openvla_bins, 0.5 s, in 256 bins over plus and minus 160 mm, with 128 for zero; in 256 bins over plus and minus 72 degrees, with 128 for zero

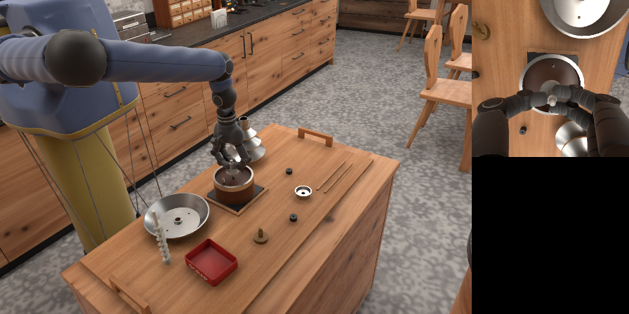R -11 32 1264, 9 83 55, -77 -29 57, 4, tips 0 -15 158, 15 12 160, -15 10 160. Base. Camera 863, -8 -83 -55

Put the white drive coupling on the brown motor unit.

129 137 134 128 128 128 3 128 128 128 128 128 128 128 128 128 128 128 128
